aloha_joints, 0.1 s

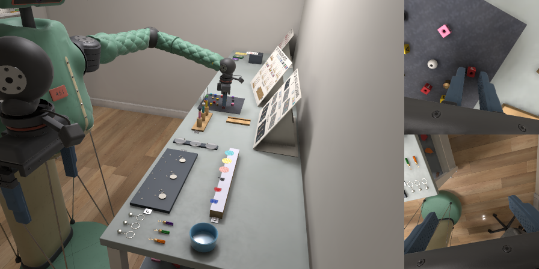R joints 19 108 -6 123 112 -91 30, 508 -538 1192, 0 0 -100, 0 -100 0, 110. L joints 77 85 -87 105 -94 81 31, 637 643 896, 0 0 -100, 19 -98 0, 21. Torso joints 654. Base. Camera 834 -859 1526, -18 86 -48, 97 23 4
[1.347, 1.478, -1.513, 1.825, -1.634, 1.410, 0.543, 0.20, 0.325, 1.892, -0.096, 2.155, 1.957, -1.596, 0.522, 1.00, 0.654, 0.000, 0.000, 0.000]

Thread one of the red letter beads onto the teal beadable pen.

[1.330, 1.476, -1.520, 1.822, -1.642, 1.388, 0.532, 0.20, 0.325, 1.892, -0.096, 2.154, 1.957, -1.596, 0.522, 1.00, 0.654, 0.000, 0.000, 0.000]
